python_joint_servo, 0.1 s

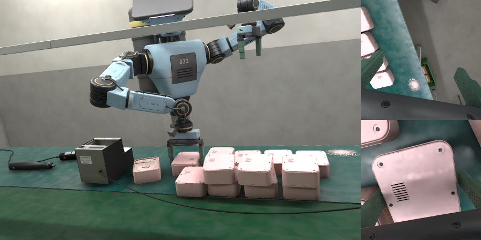R joints 74 43 -100 106 66 -76 -68, 419 -204 36, 8 -7 -99, -69 -72 0, 109. L joints 121 48 -91 114 -62 101 -97, 354 198 395, 0 0 -100, -25 97 0, 110. Torso joints 272. Camera 1369 -677 475, -87 43 -25, 47 88 -11
right.servo_j([1.294, 0.749, -1.745, 1.851, 1.157, -1.323, -1.181])
right.gripper.move(0.109)
left.servo_j([2.104, 0.835, -1.582, 1.990, -1.081, 1.771, -1.688])
left.gripper.move(0.110)
torso.move(0.272)

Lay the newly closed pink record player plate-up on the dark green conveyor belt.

right.gripper.move(0.073)
